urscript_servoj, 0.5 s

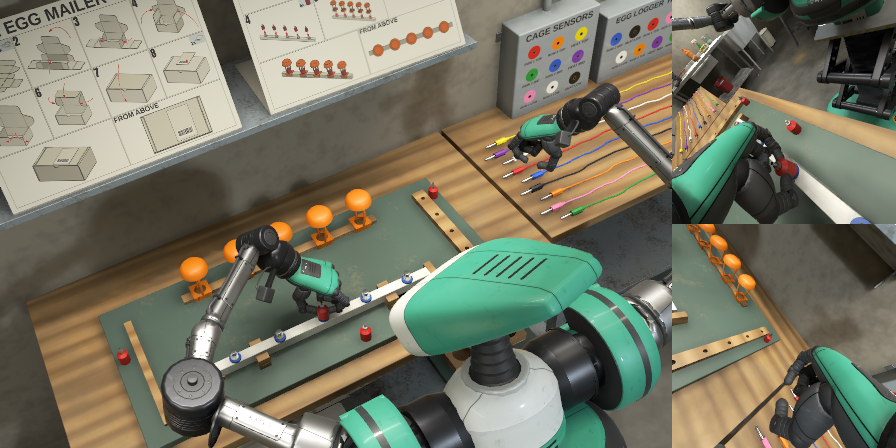R joints 117 84 -71 99 102 -80 -8, 531 -396 183, 1 1 -100, 90 43 1, 10, tips 17 30 106, 18 65 108, 6 44 74, -10 40 66, -21 39 60. L joints 124 46 -102 94 136 -78 -77, 504 114 66, 2 1 -100, 48 88 2, 8, tips 18 -31 106, 18 -63 108, 7 -45 62, -11 -43 56, -22 -42 51. Torso joints 111. Base. Camera -423 447 1306, 65 -27 -71, -46 -88 -9
servoj([2.0415, 1.4740, -1.2456, 1.7283, 1.7736, -1.3898, -0.1435]) # right
rq_move(230) # right
set_thumb([0.017, 0.030, 0.106]) # right
set_index([0.018, 0.065, 0.108]) # right
set_middle([0.006, 0.044, 0.074]) # right
set_ring([-0.010, 0.040, 0.066]) # right
set_little([-0.021, 0.039, 0.060]) # right
servoj([2.1701, 0.8101, -1.7845, 1.6352, 2.3691, -1.3649, -1.3458]) # left
rq_move(233) # left
set_thumb([0.018, -0.031, 0.106]) # left
set_index([0.018, -0.063, 0.108]) # left
set_middle([0.007, -0.045, 0.062]) # left
set_ring([-0.011, -0.043, 0.056]) # left
set_little([-0.022, -0.042, 0.051]) # left
set_torso([0.111])
set_base([0.000, 0.000, 0.0000])

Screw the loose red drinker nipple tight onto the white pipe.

servoj([2.0429, 1.4720, -1.2446, 1.7271, 1.7737, -1.3916, -0.1425]) # right
rq_move(229) # right
set_index([0.018, 0.064, 0.108]) # right
set_ring([-0.010, 0.040, 0.065]) # right
servoj([2.0996, 0.4831, -1.7317, 1.3457, 2.2978, -1.9256, -2.1288]) # left
rq_move(255) # left
set_thumb([0.018, -0.042, 0.101]) # left
set_index([0.020, -0.049, 0.101]) # left
set_middle([0.007, -0.045, 0.063]) # left
set_little([-0.021, -0.041, 0.051]) # left
set_base([0.000, 0.000, 0.0002])
